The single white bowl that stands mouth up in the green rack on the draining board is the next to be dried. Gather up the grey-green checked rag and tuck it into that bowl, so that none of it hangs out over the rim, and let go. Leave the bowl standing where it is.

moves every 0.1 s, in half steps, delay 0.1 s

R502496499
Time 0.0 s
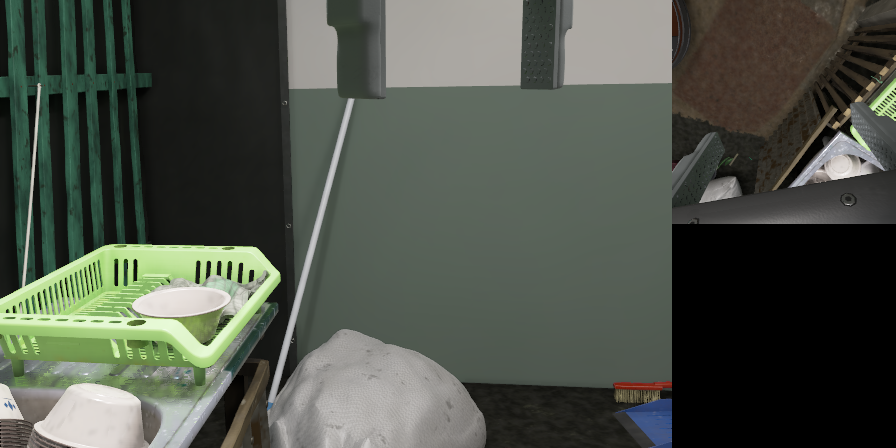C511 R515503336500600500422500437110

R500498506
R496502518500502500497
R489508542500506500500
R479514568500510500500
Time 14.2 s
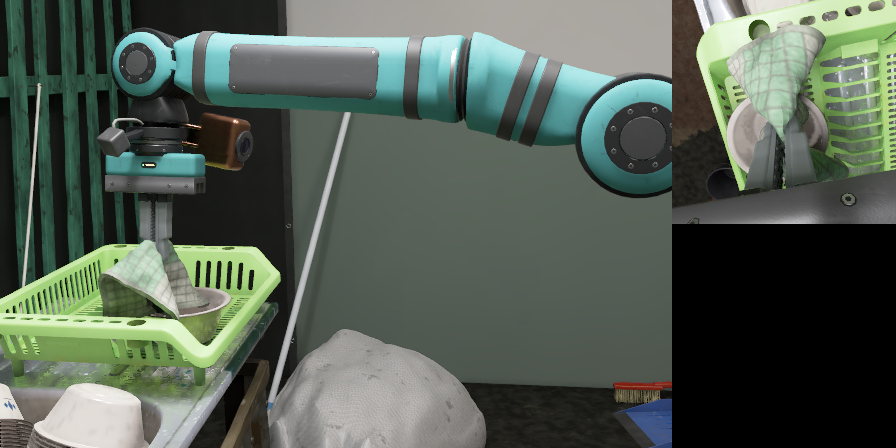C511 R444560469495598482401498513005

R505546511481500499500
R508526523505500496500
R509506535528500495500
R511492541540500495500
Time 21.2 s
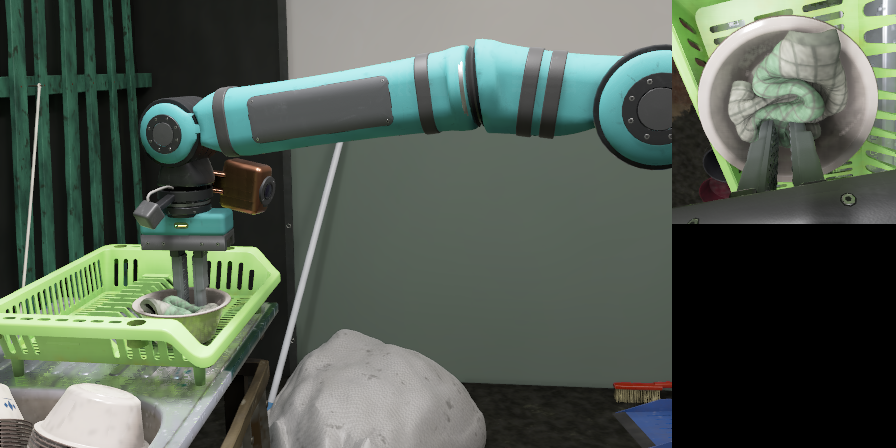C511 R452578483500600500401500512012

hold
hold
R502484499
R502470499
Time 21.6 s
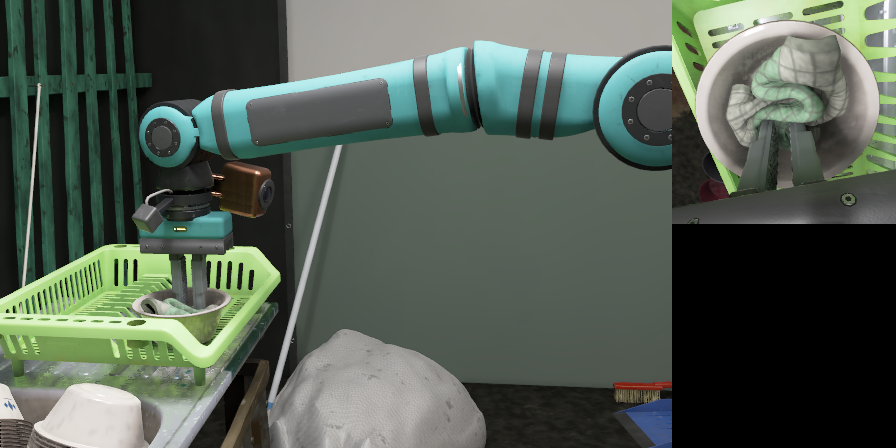C511 R452578483500600500401500512012

R502444499
R501426498
R497416490
R492420479
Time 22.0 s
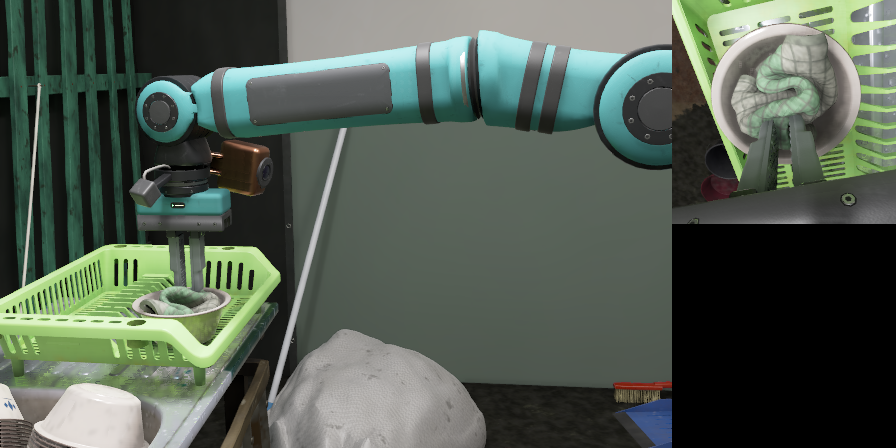C511 R451567483499600500401499512012

R478438456501500502500
R469456440501500504500
R469474440
R478482456
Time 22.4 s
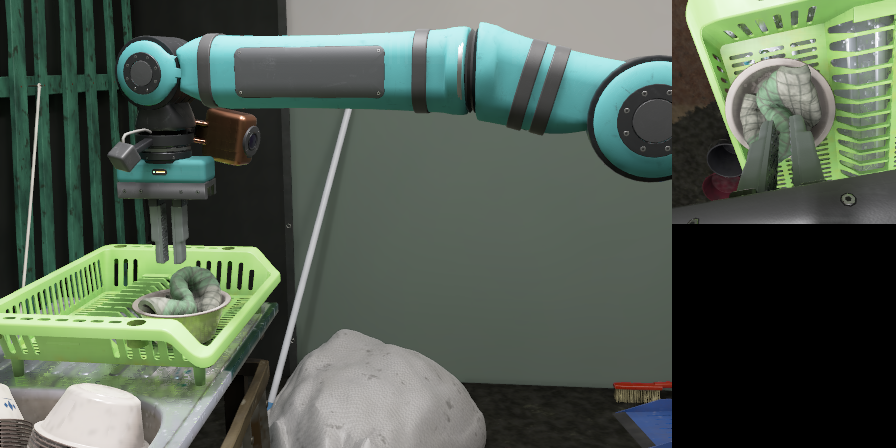C511 R446558474498600501401498512012

R489490476
hold
hold
R504496501501500502500
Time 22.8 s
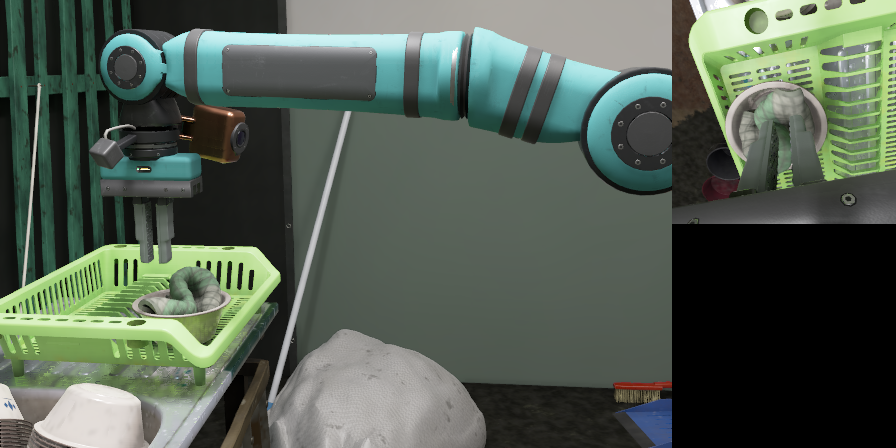C511 R444557471498600501401498512012

hold
hold
R502496499
hold
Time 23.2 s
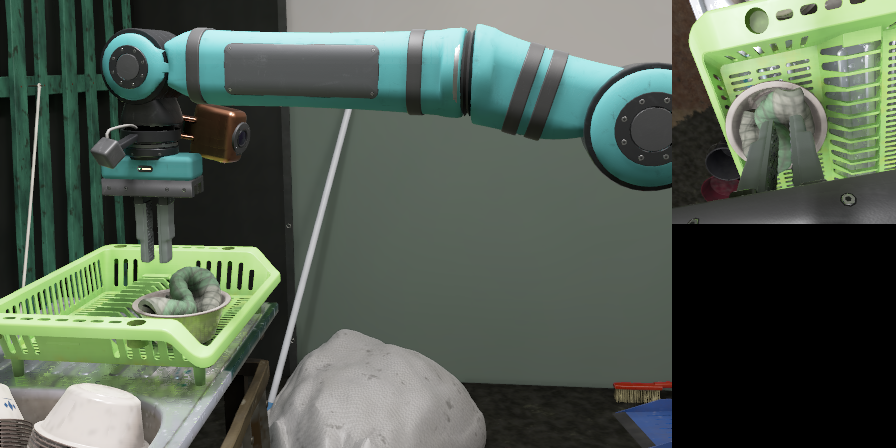C511 R444557471497600501401497512012

hold
R501502498498510501500
R496508495498520501500
R494514491499530502500
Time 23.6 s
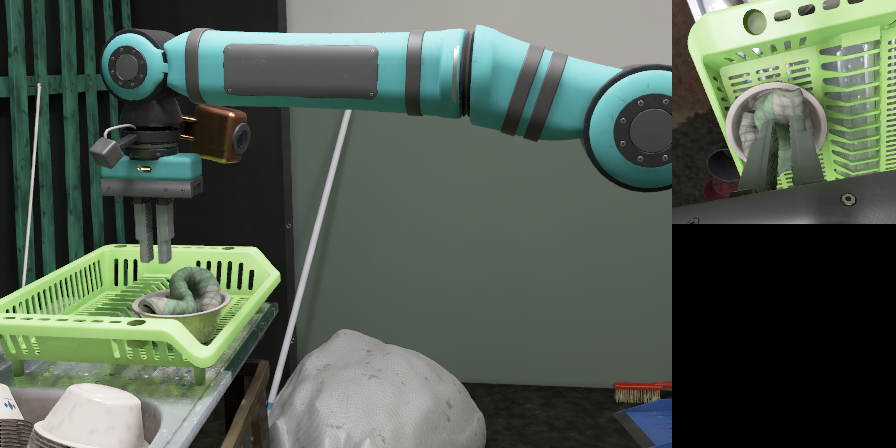C511 R444558471497600501402497518012

R491516488501536502500
R491516488501540502500
R489518489499542502500
R489520491499542502500
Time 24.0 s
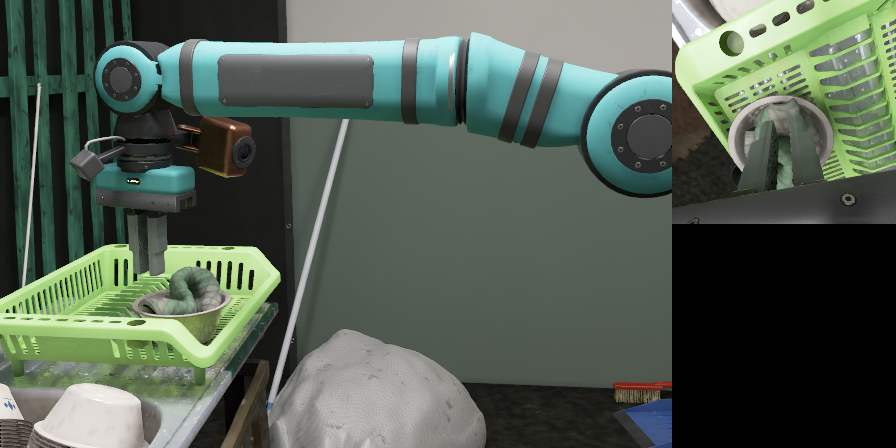C511 R442562469496600501409496540012

R494518491498540501500
R498528494499528498500
R502538499498514494500
R511536511498504494500
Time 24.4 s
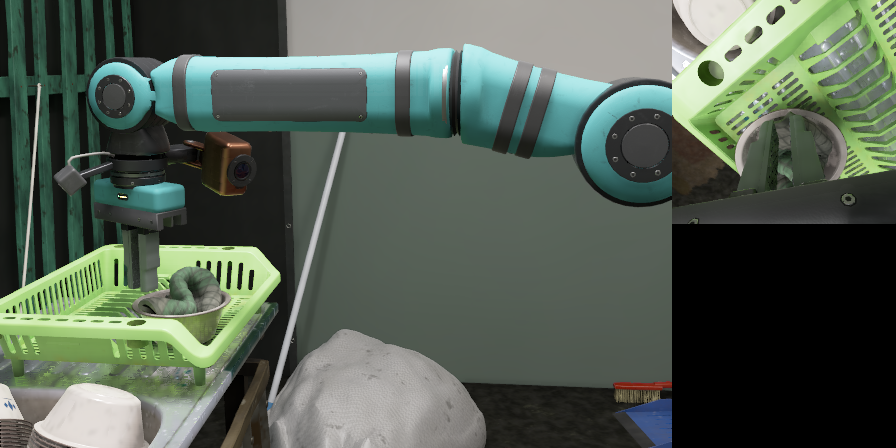C511 R440567468497600501418497557012

R521526523498500494500
R526522526
R523526523
R518534520
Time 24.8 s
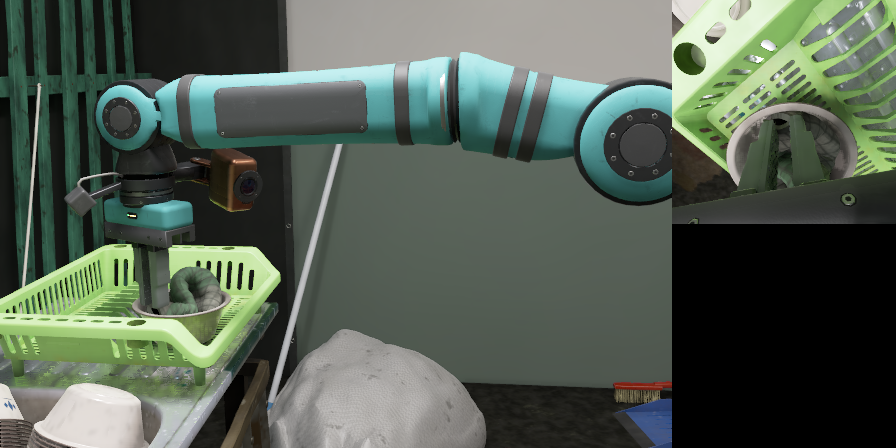C511 R444573472500600500418500557012

R517534518
R519526518
R519518516
R514508513
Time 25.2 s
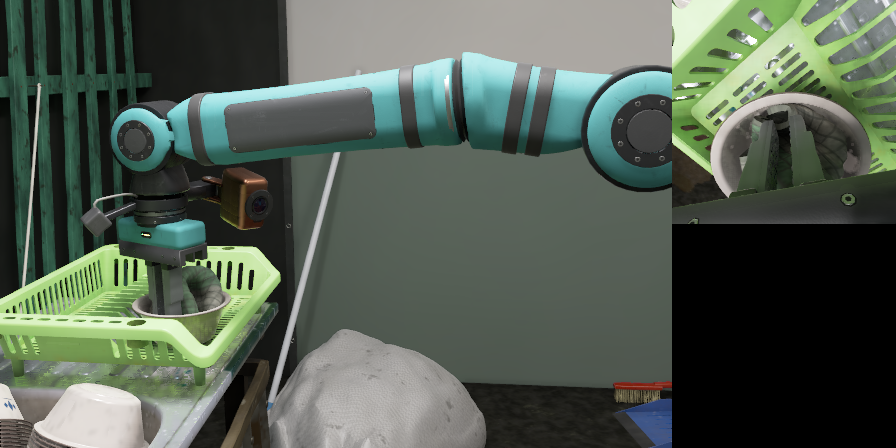C511 R447579475500600500418500557012

hold
R502496501
hold
hold
R502486499
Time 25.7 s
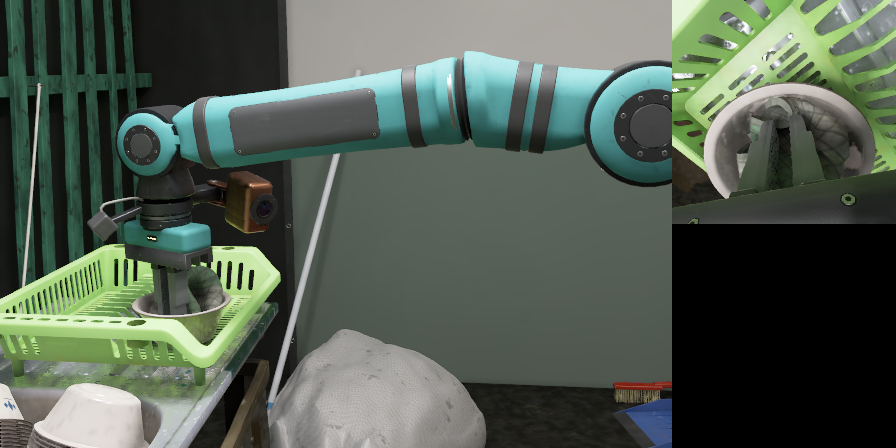C511 R447579476500600501418500557012

R502474499
R502454499
R501440498
R501430498
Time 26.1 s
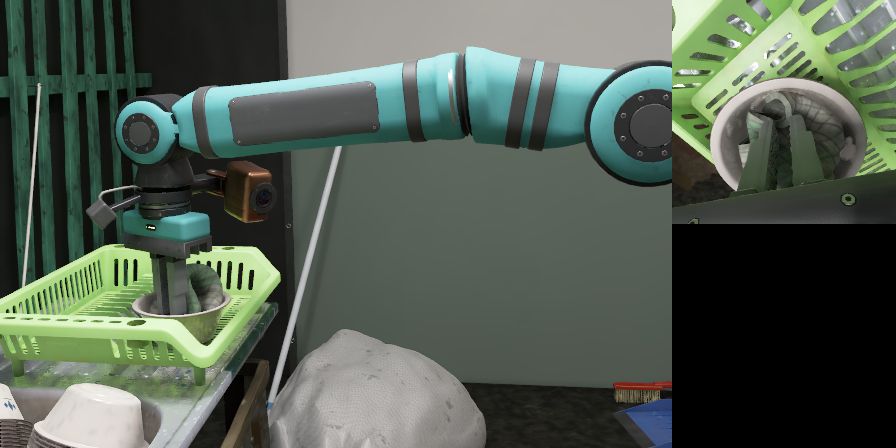C511 R447573476500600501418500557012

R501426496501500502525
R498424494501500504500
R495422489502500508540
R489418484501500512540
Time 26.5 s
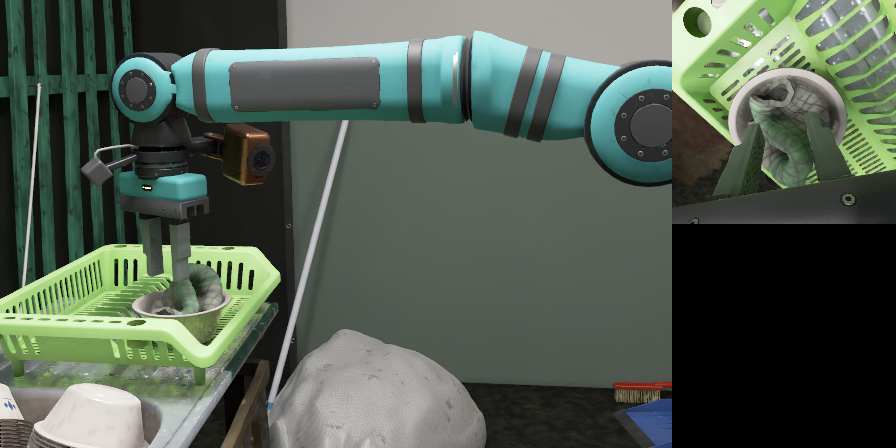C511 R446560475498600501418498557055

R489420482502500516540
R491434484504500514525
R494454487503500510500
R496478493502500506500
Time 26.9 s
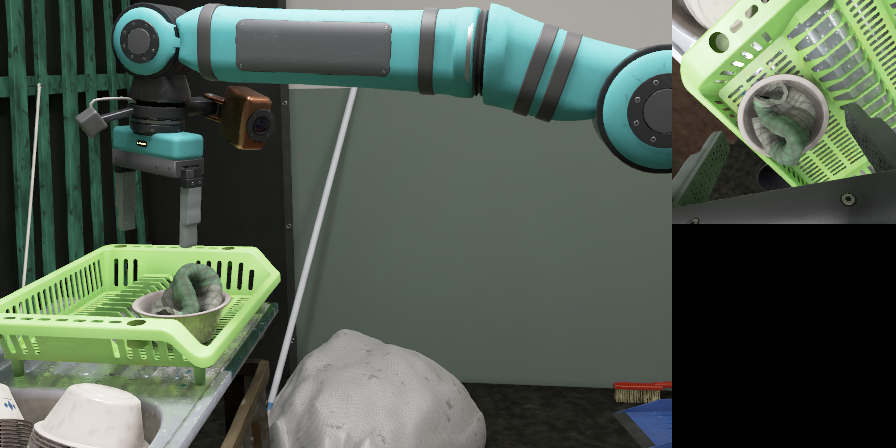C511 R444548472490599503419490557100

hold
hold
hold
R511502509499500498460
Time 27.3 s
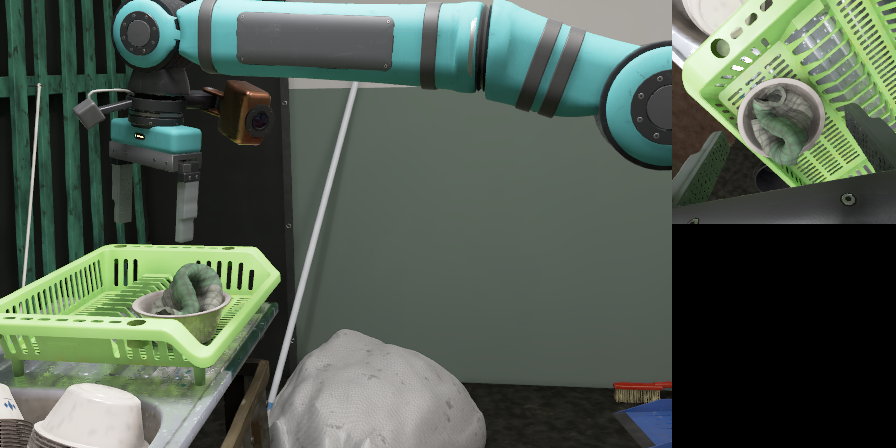C511 R444548472489599503419489557100

R518508520499500496460
R528518534498500492460
R534524541497500490460
R537528546497500490460
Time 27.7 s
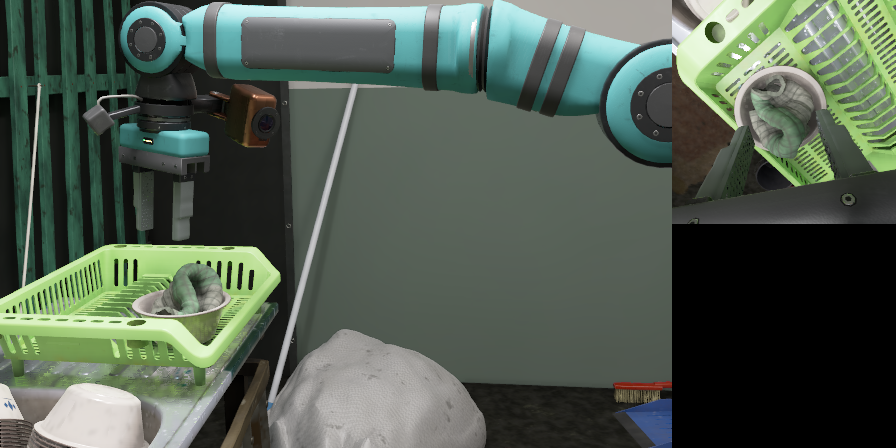C511 R447551477493600502418493557034

R540530547497500490475
R536534542497500490500
R530540533498500492500
R516548521498500494500
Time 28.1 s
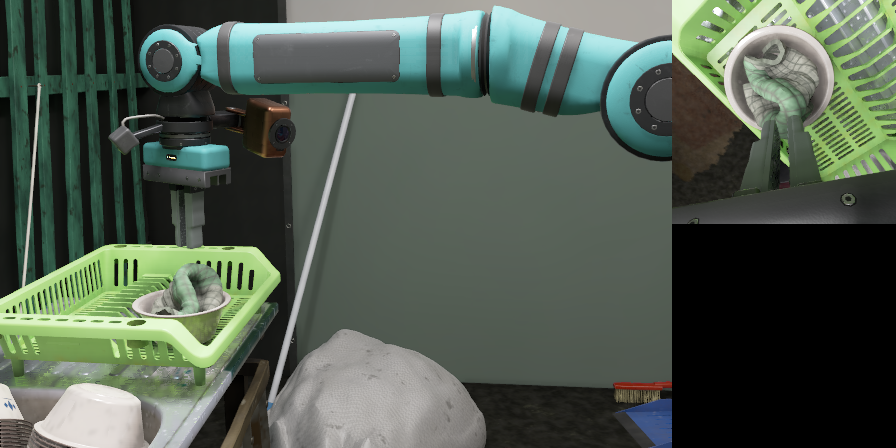C511 R453558484499600500418499557009

R506552509
R494550493
R488546485
R482540480500500500497
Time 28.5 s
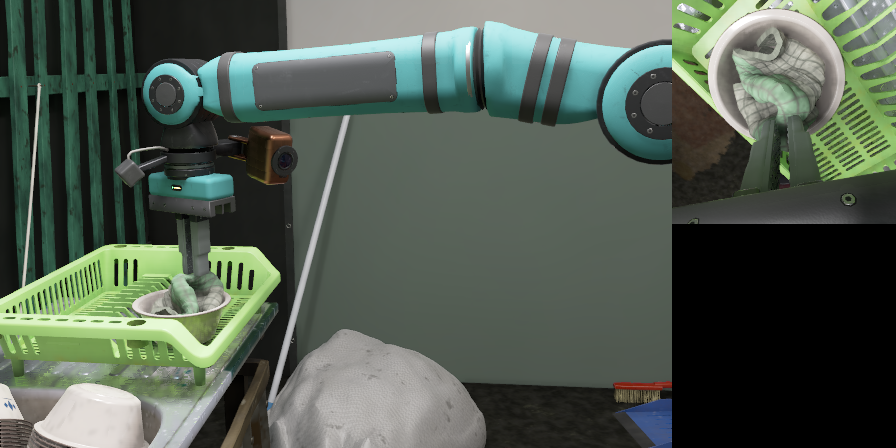C511 R453567484500600500418500557009

R482538480
R483538482500500500506
R485536483
R488530485
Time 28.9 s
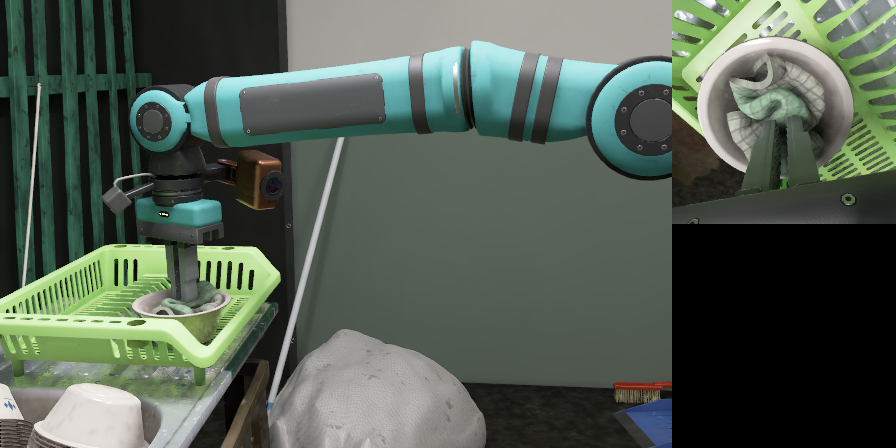C511 R449575481500600500418500557008

R490522486
R495514491
hold
hold
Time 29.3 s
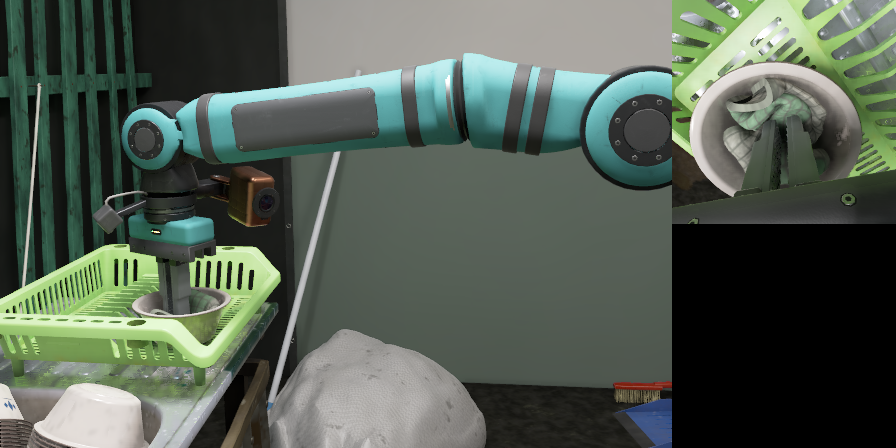C511 R448579480500600500418500557008

hold
R502486499
R502474499501500502500
R502454499
R502438499
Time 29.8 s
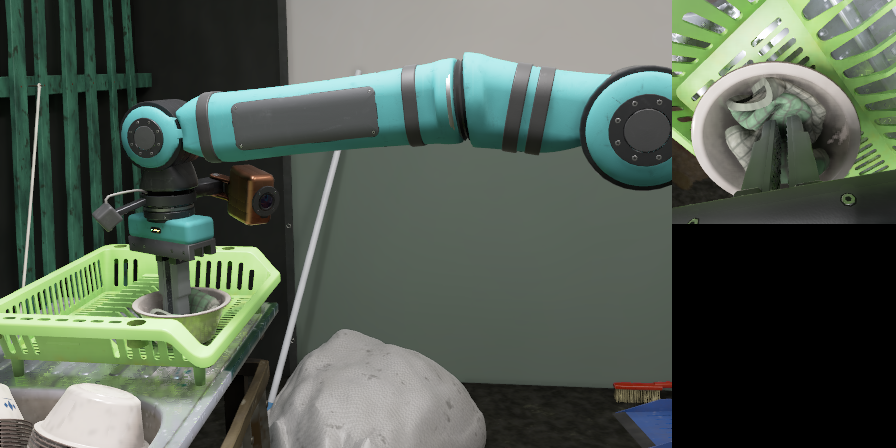C511 R447576480500600500418500557008

R502426499
R501424498501500502525
R497422490501500504500
R495422481502500508540
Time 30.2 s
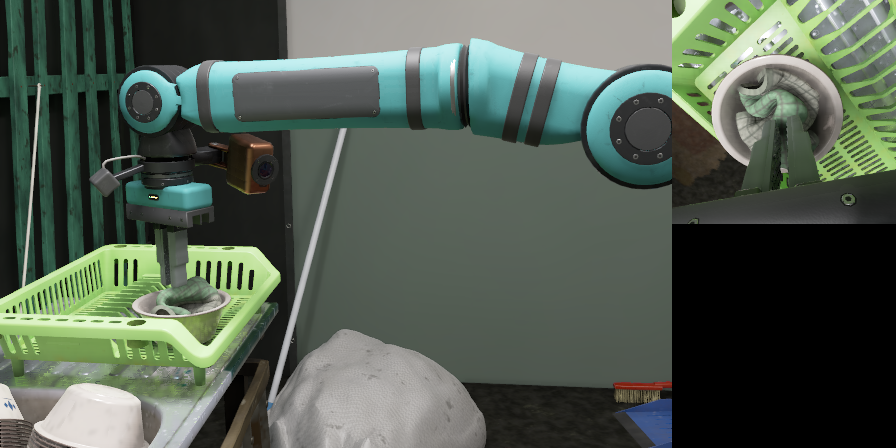C511 R447564479499600500418499557024

R488422470503500512540
R486426464504500515540
R489440466504500514528
R493458475503500510500
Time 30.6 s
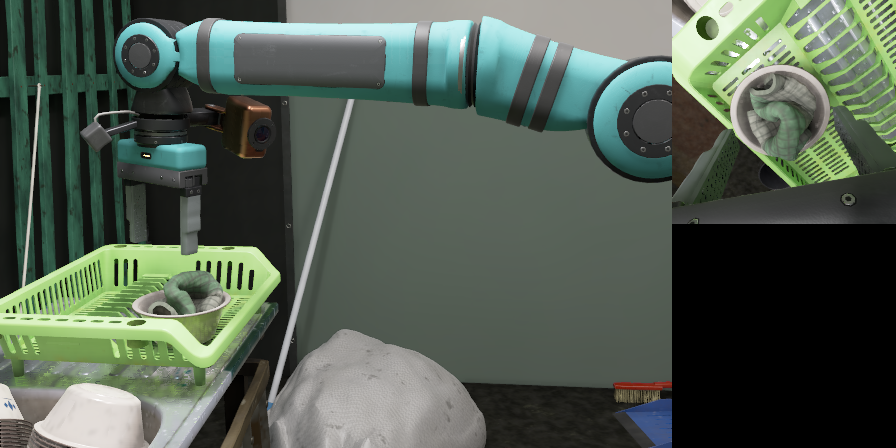C511 R445551474492600502418492557100

R496478486
hold
hold
hold
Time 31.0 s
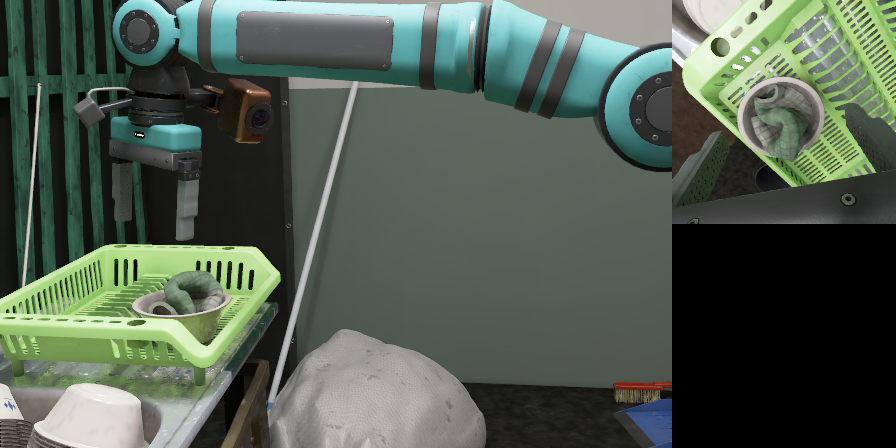C511 R444547472489599503419489557100

hold
hold
hold
hold
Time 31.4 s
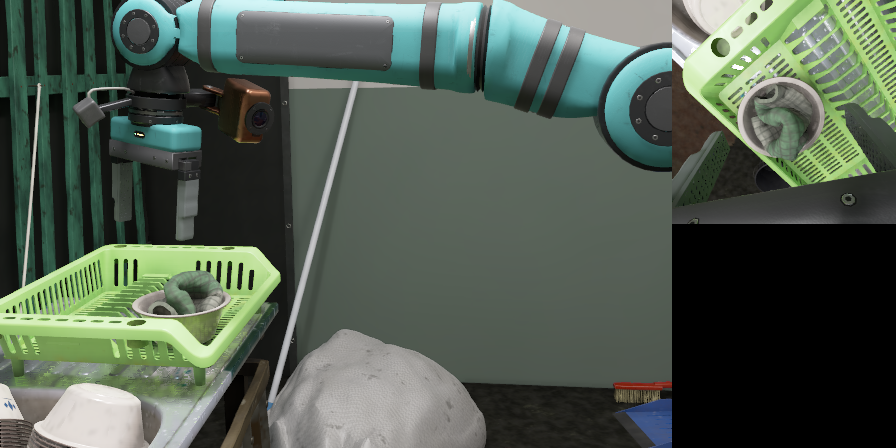C511 R444547472489599503419489557100

hold
hold
hold
hold
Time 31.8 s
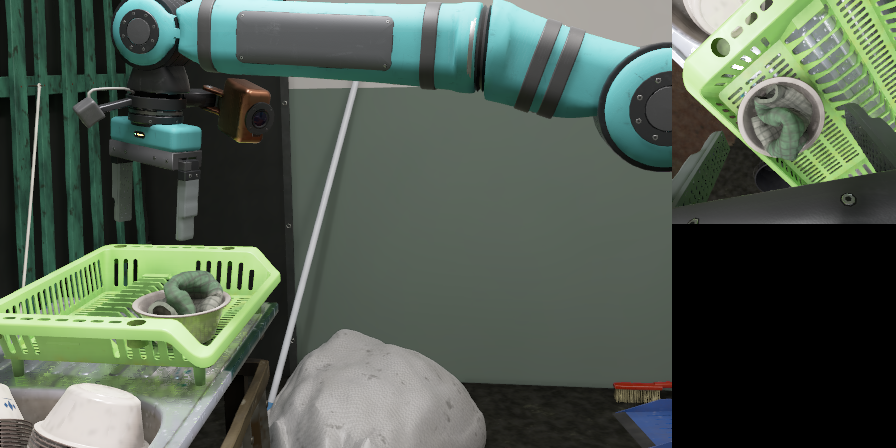C511 R444547472489599503419489557100

done
